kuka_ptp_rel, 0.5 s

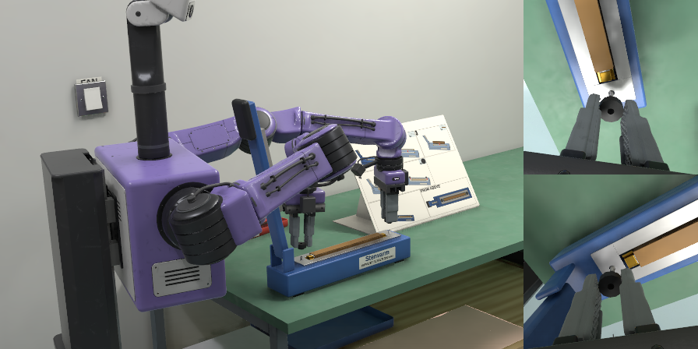R joints 109 -11 72 74 91 92 -36, 413 145 113, -8 -2 -100, 99 -7 -7, 23. L joints 104 8 40 32 -13 -95 32, 686 212 115, 0 0 -100, 18 98 0, 24. Torso joints 719. Base. Camera -284 -1479 736, 34 91 -25, 93 -36 -5

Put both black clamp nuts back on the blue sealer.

R: PTP_REL {A1 -2.08, A2 -0.26, A3 -1.10, A4 0.00, A5 -0.89, A6 -1.92, A7 1.07}
R: GRIP(13.2)
L: PTP_REL {A1 -1.86, A2 -0.32, A3 -0.66, A4 -0.48, A5 -0.61, A6 2.23, A7 -1.13}
L: GRIP(13.4)
